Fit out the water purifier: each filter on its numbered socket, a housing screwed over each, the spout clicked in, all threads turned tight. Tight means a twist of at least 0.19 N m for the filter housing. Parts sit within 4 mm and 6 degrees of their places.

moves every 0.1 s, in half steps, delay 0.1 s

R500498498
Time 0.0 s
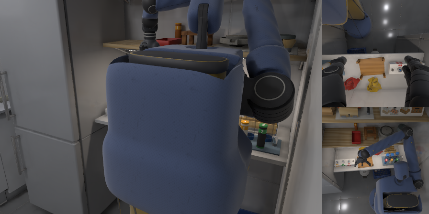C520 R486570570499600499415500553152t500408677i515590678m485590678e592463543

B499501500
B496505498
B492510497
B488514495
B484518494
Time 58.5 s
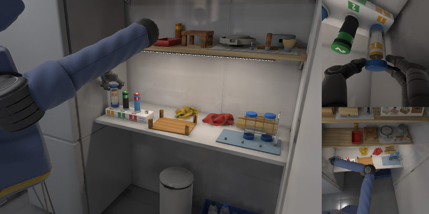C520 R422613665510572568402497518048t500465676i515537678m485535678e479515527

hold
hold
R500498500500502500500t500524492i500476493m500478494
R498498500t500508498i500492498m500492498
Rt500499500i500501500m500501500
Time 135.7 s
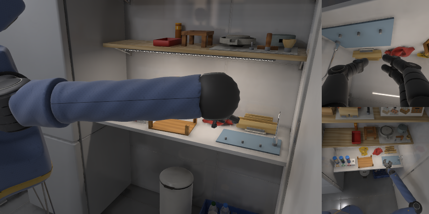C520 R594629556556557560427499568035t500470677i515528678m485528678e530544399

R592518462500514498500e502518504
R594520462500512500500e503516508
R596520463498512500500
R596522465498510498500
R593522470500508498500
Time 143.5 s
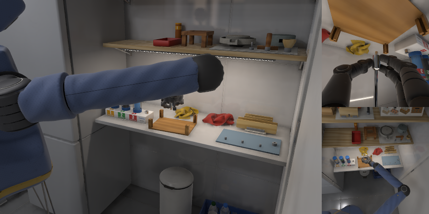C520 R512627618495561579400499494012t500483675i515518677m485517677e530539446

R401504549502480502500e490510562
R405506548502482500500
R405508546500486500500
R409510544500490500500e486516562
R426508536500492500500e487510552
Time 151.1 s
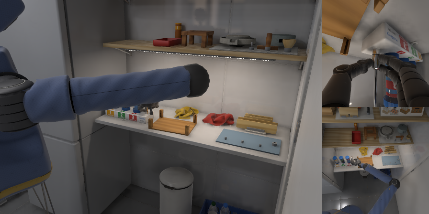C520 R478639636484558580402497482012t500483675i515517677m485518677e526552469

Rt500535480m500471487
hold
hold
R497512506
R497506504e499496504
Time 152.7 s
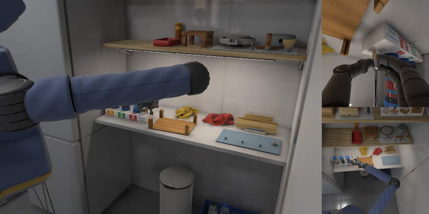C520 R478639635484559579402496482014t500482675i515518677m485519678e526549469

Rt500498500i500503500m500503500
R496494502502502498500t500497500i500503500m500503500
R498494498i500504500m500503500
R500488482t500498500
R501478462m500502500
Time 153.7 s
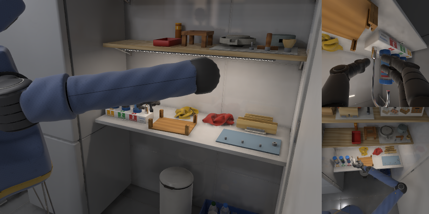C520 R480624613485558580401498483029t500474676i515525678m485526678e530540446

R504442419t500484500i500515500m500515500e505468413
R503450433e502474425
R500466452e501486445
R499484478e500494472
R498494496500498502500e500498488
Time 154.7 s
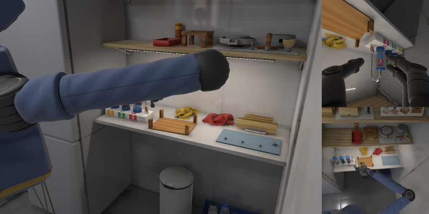C520 R481614597484558580402497482060t500458676i515540678m485540678e531534429

hold
hold
hold
hold
hold
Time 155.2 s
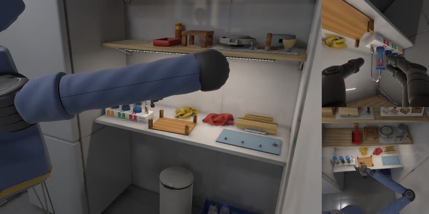C520 R481614597483558580402497482060t500458676i515540678m485540678e531534429

hold
hold
hold
hold
hold
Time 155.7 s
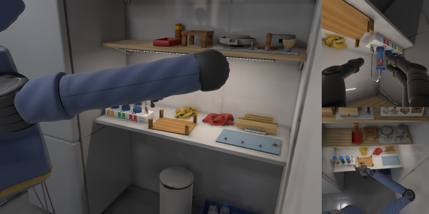C520 R481614597483558580402497482060t500458676i515540678m485540678e531534429

done
